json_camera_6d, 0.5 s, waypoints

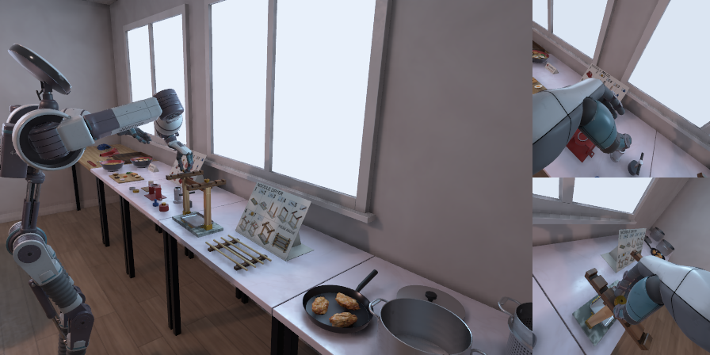R -474 -51 1967, -2 96 27, 89 14 -43, 17, tips 21 39 153, 34 76 155, 8 76 155. L -770 -237 2165, 80 60 8, -9 25 -96, 47, tips 21 -24 153, 30 -91 155, 6 -91 154. Base. Camera 1577, 3 -97 -26
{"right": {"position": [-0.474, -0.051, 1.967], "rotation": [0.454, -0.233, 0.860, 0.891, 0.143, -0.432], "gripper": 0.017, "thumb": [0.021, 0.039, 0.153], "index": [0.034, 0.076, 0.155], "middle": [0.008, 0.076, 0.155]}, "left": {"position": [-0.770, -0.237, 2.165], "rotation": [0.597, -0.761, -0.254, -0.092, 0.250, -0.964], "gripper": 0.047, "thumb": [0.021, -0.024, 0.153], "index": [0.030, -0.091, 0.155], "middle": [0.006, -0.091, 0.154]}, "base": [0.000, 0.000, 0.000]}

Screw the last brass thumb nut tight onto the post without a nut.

{"right": {"position": [-0.475, -0.051, 1.969], "rotation": [0.996, 0.044, -0.074, -0.083, 0.255, -0.963], "gripper": 0.002, "thumb": [0.023, 0.055, 0.149], "index": [0.032, 0.068, 0.152], "middle": [0.008, 0.068, 0.151]}, "left": {"position": [-0.771, -0.237, 2.165], "rotation": [0.596, -0.761, -0.255, -0.093, 0.250, -0.964], "gripper": 0.046, "thumb": [0.021, -0.024, 0.153], "index": [0.030, -0.091, 0.155], "middle": [0.006, -0.091, 0.154]}, "base": [0.000, 0.000, 0.000]}
